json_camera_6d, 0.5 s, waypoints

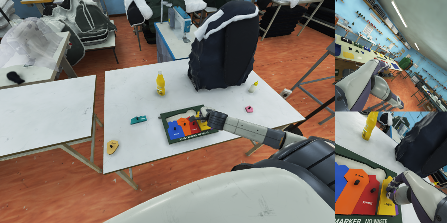R 200 49 790, 2 52 85, 4 -85 52, 0, tips 16 41 124, 24 54 124, 7 58 126, -10 43 56, -22 41 51. L -659 194 -55, -98 16 6, -7 -71 70, 96, tips 15 12 123, 21 -106 124, 4 -106 125, -13 -107 122, -28 -104 102. Head -24 52. Camera 710, 0 -61 -79
{"right": {"position": [0.200, 0.049, 0.790], "rotation": [-0.999, -0.020, 0.038, 0.036, -0.852, 0.522], "gripper": 0.000, "thumb": [0.016, 0.041, 0.124], "index": [0.024, 0.054, 0.124], "middle": [0.007, 0.058, 0.126], "ring": [-0.010, 0.043, 0.056], "little": [-0.022, 0.041, 0.051]}, "left": {"position": [-0.659, 0.194, -0.055], "rotation": [-0.160, -0.690, -0.706, -0.071, -0.706, 0.705], "gripper": 0.096, "thumb": [0.015, 0.012, 0.123], "index": [0.021, -0.106, 0.124], "middle": [0.004, -0.106, 0.125], "ring": [-0.013, -0.107, 0.122], "little": [-0.028, -0.104, 0.102]}, "head": [-0.410, 0.908]}

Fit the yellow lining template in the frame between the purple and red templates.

{"right": {"position": [0.201, 0.053, 0.795], "rotation": [-0.999, -0.020, 0.037, 0.036, -0.848, 0.529], "gripper": 0.000, "thumb": [0.015, 0.055, 0.119], "index": [0.022, 0.049, 0.123], "middle": [0.006, 0.048, 0.121], "ring": [-0.011, 0.042, 0.056], "little": [-0.021, 0.041, 0.051]}, "left": {"position": [-0.659, 0.194, -0.055], "rotation": [-0.160, -0.689, -0.706, -0.071, -0.706, 0.705], "gripper": 0.096, "thumb": [0.015, 0.012, 0.123], "index": [0.021, -0.106, 0.124], "middle": [0.004, -0.106, 0.125], "ring": [-0.013, -0.107, 0.122], "little": [-0.028, -0.104, 0.102]}, "head": [-0.409, 0.908]}
